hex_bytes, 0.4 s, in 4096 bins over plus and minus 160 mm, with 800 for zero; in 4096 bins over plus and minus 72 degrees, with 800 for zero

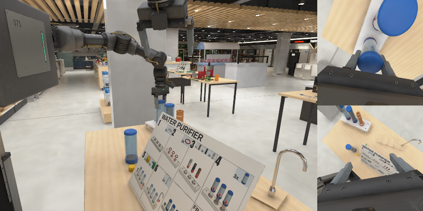R 26 -7 554, 15 86 48, 95 0 -30, 110. L 10 317 1181, 0 100 0, -72 0 -70, 55. Base. Camera 480, 0 26 97, 100 0 0

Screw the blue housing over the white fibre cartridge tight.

8008008008008008000008067FC805802800C938B0800800800
